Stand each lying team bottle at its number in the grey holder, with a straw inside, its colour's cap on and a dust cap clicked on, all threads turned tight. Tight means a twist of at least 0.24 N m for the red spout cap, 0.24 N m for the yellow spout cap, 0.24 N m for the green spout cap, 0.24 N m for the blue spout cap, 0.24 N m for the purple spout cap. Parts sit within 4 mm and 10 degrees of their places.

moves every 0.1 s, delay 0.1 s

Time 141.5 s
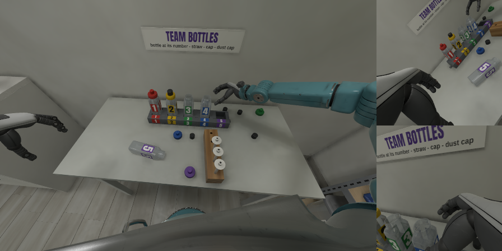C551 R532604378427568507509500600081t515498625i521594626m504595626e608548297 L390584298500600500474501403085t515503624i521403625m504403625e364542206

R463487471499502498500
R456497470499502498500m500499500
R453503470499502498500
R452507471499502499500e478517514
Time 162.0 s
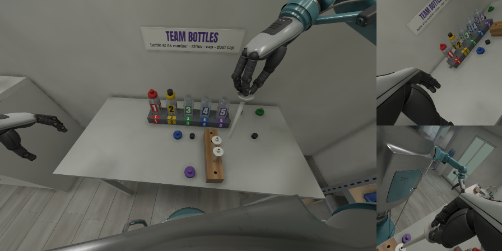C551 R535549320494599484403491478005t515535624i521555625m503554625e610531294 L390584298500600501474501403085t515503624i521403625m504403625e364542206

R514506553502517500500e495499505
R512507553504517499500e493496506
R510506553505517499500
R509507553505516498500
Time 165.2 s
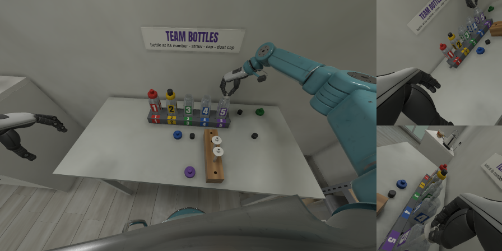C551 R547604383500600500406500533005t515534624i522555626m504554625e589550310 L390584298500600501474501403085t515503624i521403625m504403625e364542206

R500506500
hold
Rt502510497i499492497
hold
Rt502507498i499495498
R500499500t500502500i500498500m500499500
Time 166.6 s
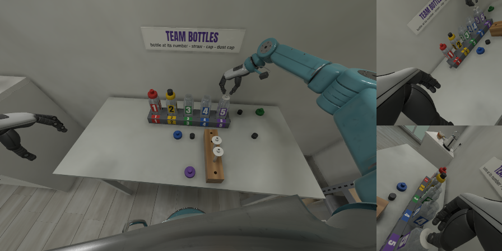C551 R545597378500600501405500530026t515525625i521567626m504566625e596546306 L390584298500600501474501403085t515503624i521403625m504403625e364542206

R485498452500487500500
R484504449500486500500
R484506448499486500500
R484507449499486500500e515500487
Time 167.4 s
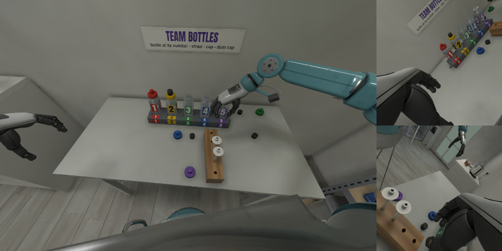C551 R533599338500600501400500493033t515522625i522570626m504571625e610546295 L390584298500600500474501403085t515503624i521403625m504403625e364542206

R487508460499492500500e505501495
R491510473
R495511485
R498508494
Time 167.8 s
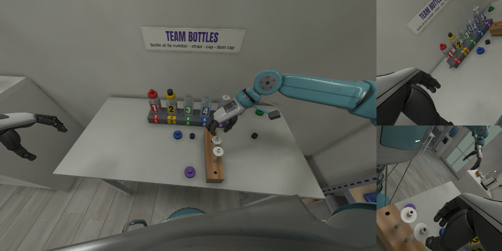C551 R527603320500600501402500482033t515522625i522570626m504571625e612548293 L390584298500600501474501403085t515503624i521403625m504403625e364542206

hold
hold
hold
hold
R500506500t500505500i500496500m500497500
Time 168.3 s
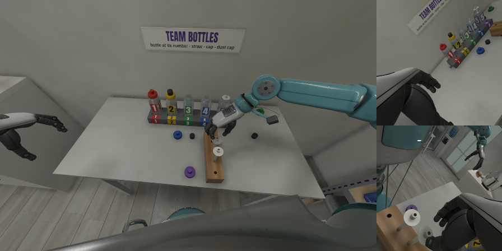C551 R527605319500600500402500482033t515522625i522570626m504571625e612548293 L390584298500600501474501403085t515503624i521403625m504403625e364542206

R501512500t500505499i499496499m500499500
R501514500t501509498i499493498m500497499
R500513500t500502500i500498500m500499500
R500508500t500504499i500497499m500498499
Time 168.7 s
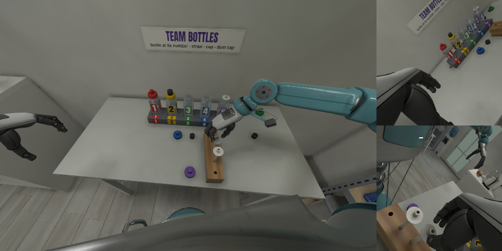C551 R527609319500600500402500482022t515529624i521565625m504568625e612550293 L390584298500600500474501403085t515503624i521403625m504403625e364542206

Rt500507498i500495499m500497499
Rt500498500i500502500m500499500
Rt500495501
hold
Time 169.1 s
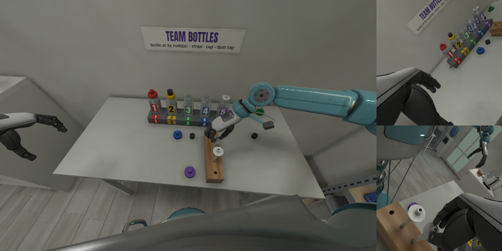C551 R527611319500600500402500482019t515531623i521564625m504567625e612550293 L390584298500600501474501403085t515503624i521403625m504403625e364542206

hold
R500499500
hold
hold
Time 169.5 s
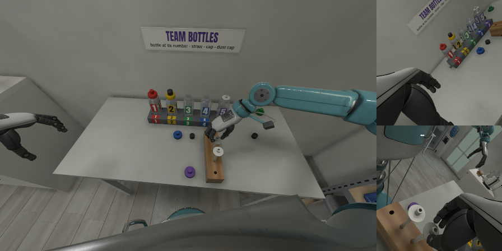C551 R527611319500600500402500482025t515527624i521566625m504567625e612550293 L390584298500600501474501403085t515503624i521403625m504403625e364542206

hold
R500502500t500504500i500496500m500496500
R500504500
Rt500504500i500496500m500496500
Rt500504500i500496500m500496500
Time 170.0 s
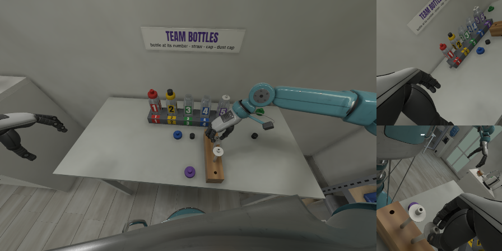C551 R527612319500600500402500482018t515530624i521563625m504564625e612550293 L390584298500600501474501403085t515503624i521403625m504403625e364542206

Ri500496500m500496500
Rt500503500i500496500m500496500
Rt500503500i500496500m500496500
Rt500503500i500496500m500496500
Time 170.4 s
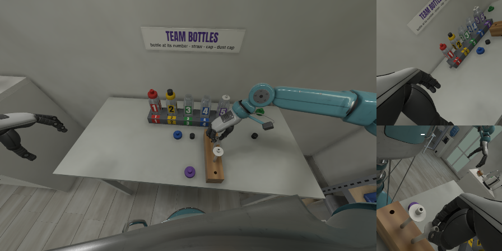C551 R527612319500600500402500482010t515533624i521559625m504559625e612551293 L390584298500600501474501403085t515503624i521403625m504403625e364542206

Rt500499500m500495500
Ri500501500m500495500
Rt500504499i500498499m501500500
Rt501511497i500495498m501500499
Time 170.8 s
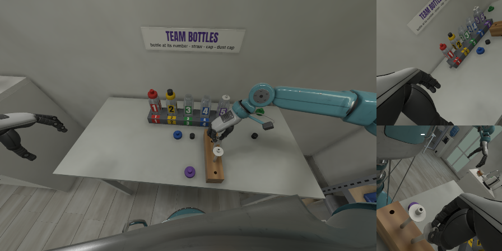C551 R527612319500600500402500482008t516532624i521557625m504555626e612550293 L390584298500600501474501403085t515503624i521403625m504403625e364542206

Rt500510498
Rt500509498m500498499
Ri499494498m500497498
R500499500t501509497i499493498m500496498
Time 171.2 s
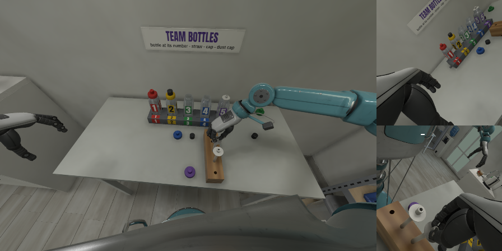C551 R527612319500600500402500482006t515535624i521557625m504557625e612551293 L390584298500600501474501403085t515503624i521403625m504403625e364542206

R500491500
R500481500
R500468500t501510497
R500458500
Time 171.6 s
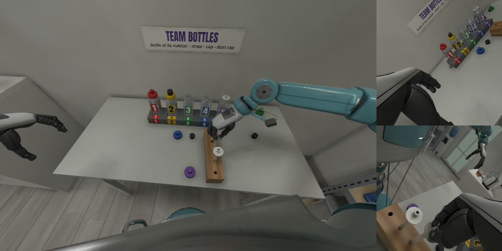C551 R527604319500600500402500482006t515535624i521556625m504556625e612548292 L390584298500600501474501403085t515503624i521403625m504403625e364542206

R500452503
R500454505e499482503
R499471503t502511496i499492497
R499490501t502512496m500496498
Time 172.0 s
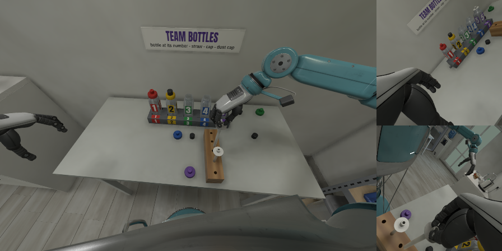C551 R527586320500600500402500482006t515535624i521556625m504556625e612541293 L390584298500600500474501403085t515503624i521403625m504403625e364542206

hold
hold
R500500500i500491497
hold
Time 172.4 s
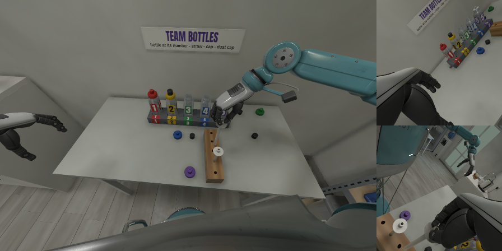C551 R527586321500600500402500482005t515536624i521556625m504556625e612541293 L390584298500600501474501403085t515503624i521403625m504403625e364542206

R500490505500503500500t501508498i500494498m500497499
R499474514501508499500
R497466523502512499500
R496470529503515498500
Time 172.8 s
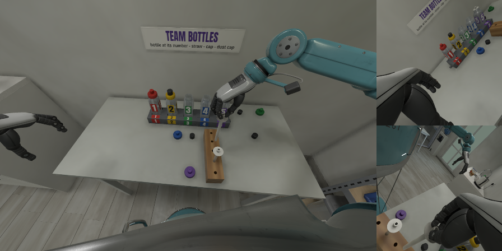C551 R527577326501600501400501492006t515535624i522556625m504556625e611538295 L390584298500600501474501403085t515503624i521403625m504403625e364542206

R496477534503517498500
R496483538502518499500e487488511
R496486542502518500500t502509497e485489512
R496487544502518500500t502511497i499493498e482491514
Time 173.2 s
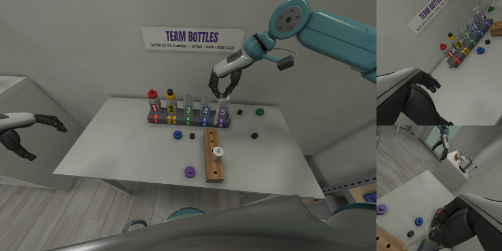C551 R525569343504600504402503518006t515535624i522556625m504556625e605534300 L390584298500600501474501403085t515503624i521403625m504403625e364542206

R496488547501518501500t502512496i499492497m501496498e481492514
R496489549501518502500t502512496
R497490550501517503500i499491496
R498490551501516504500
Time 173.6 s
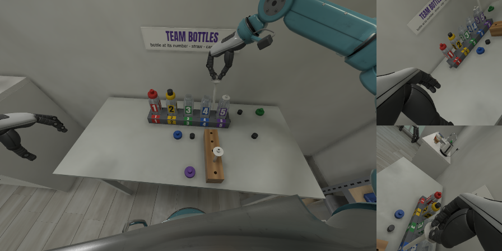C551 R523564363502600503410501543005t515536624i521555625m504556625e596531306 L390584298500600500474501403085t515503624i521403625m504403625e364542206

R498492549500513504500
R498495545500509503500
R498500534501505502500
R499505521
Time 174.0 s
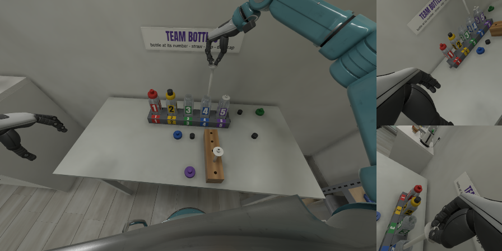C551 R522561382498600502417497556005t515536624i521555625m504556625e584530312 L390584298500600500474501403085t515503624i521403625m504403625e364542206

R500507510
Rt503510497i499493498
Rt502508498i499494498m500497499
R500500500
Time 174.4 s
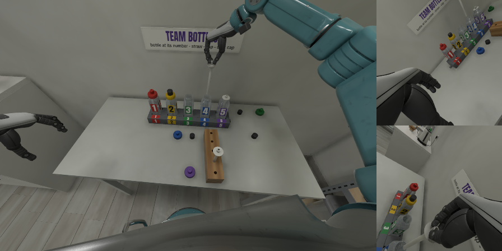C551 R522563384498600503417496556005t516536624i521556625m504556625e582531313 L390584298500600501474501403085t515503624i521403625m504403625e364542206

hold
R500501500499500501500
R501502501497500502500
R501506502496500502500e495499502
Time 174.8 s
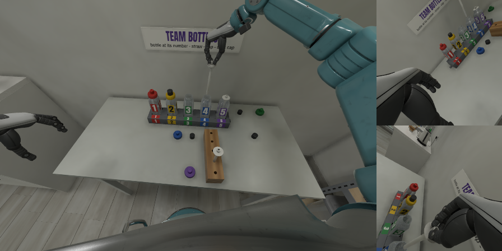C551 R522563384496600501417496556006t516535624i521556625m504556625e581532313 L390584298500600501474501403085t515503624i521403625m504403625e364542206

R500510501
R500518500
R500529500
R500538501
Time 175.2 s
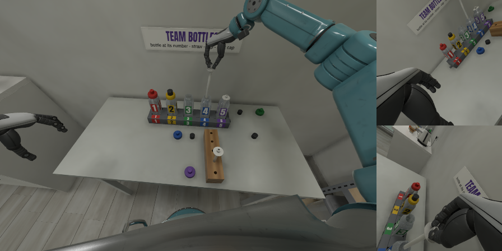C551 R522571385495600499417497556006t516535624i521556625m504556625e582535313 L390584298500600501474501403085t515503624i521403625m504403625e364542206

R500544500
R500547500
R500547500
R499543500e499518499
